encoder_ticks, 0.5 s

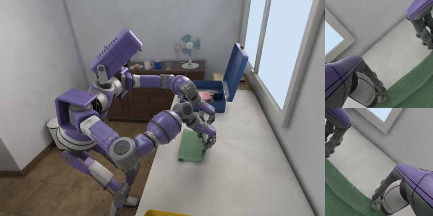R joints 108 34 -68 94 51 -77 46, 632 -94 94, 2 0 -100, 98 18 2, 0, tips 15 38 124, 21 52 126, 4 51 126, -13 47 122. L joints 111 31 -73 94 51 -77 52, 630 68 95, 2 0 -100, -99 15 -2, 0, tips 16 -36 125, 21 -51 126, 6 -51 125, -13 -47 122. Torso joints 340. Base. Camera 631 -801 690, -24 84 -49, 97 23 -7
3272,2436,1273,3118,2632,1172,2569,0,15,38,124,21,52,126,4,51,126,-13,47,122,3308,2402,1220,3114,2625,1166,2635,0,16,-36,125,21,-51,126,6,-51,125,-13,-47,122,340,0,0,2048

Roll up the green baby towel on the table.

3269,2394,1272,3013,2640,1209,2515,0,20,74,105,19,30,115,5,39,119,-13,47,122,3307,2365,1211,3010,2638,1211,2585,0,20,-74,105,18,-27,114,5,-40,119,-13,-47,122,341,0,0,2048
